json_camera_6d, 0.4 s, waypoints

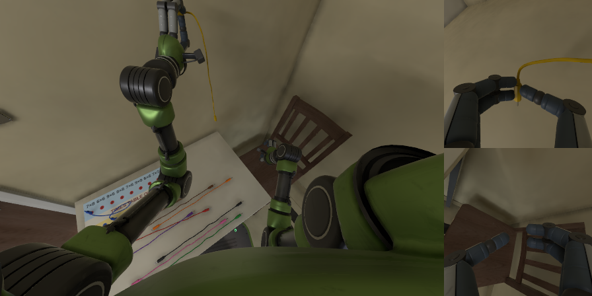R 241 -6 843, -3 -39 92, 40 -85 -35, 25, tips 0 -21 130, 12 20 131, -12 20 131. L -104 -345 369, 18 -98 -2, 11 0 99, 5, tips 0 11 128, 12 -10 130, -12 -11 130. Base. Camera 805, 0 -54 -84
{"right": {"position": [0.241, -0.006, 0.843], "rotation": [-0.916, -0.357, -0.185, 0.401, -0.848, -0.346], "gripper": 0.025, "thumb": [0.000, -0.021, 0.130], "index": [0.012, 0.020, 0.131], "middle": [-0.012, 0.020, 0.131]}, "left": {"position": [-0.104, -0.345, 0.369], "rotation": [0.978, 0.178, -0.113, 0.115, -0.002, 0.993], "gripper": 0.005, "thumb": [0.000, 0.011, 0.128], "index": [0.012, -0.010, 0.130], "middle": [-0.012, -0.011, 0.130]}, "base": [0.000, 0.000, 0.000]}

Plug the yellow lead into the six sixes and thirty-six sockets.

{"right": {"position": [0.110, -0.061, 0.777], "rotation": [-0.633, -0.416, -0.653, 0.673, -0.712, -0.200], "gripper": 0.025, "thumb": [0.000, -0.022, 0.130], "index": [0.012, 0.020, 0.131], "middle": [-0.012, 0.020, 0.131]}, "left": {"position": [-0.104, -0.345, 0.369], "rotation": [0.977, 0.178, -0.113, 0.115, -0.002, 0.993], "gripper": 0.000, "thumb": [0.000, 0.004, 0.124], "index": [0.012, -0.004, 0.127], "middle": [-0.012, -0.005, 0.127]}, "base": [0.000, 0.000, 0.000]}
